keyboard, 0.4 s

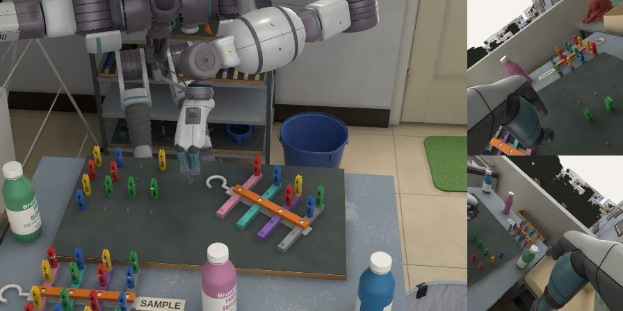R -566 877 1442, 0 100 0, 25 0 -97, 119, tips 21 -14 152, 30 130 154, 6 130 155. L -111 1125 1350, 0 100 0, 4 0 100, 15, tips 22 -33 153, 23 -83 155, 9 -54 92. Camera 1240, -1 63 78, 100 1 0

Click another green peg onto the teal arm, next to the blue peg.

L> a74 f12 w11 q6
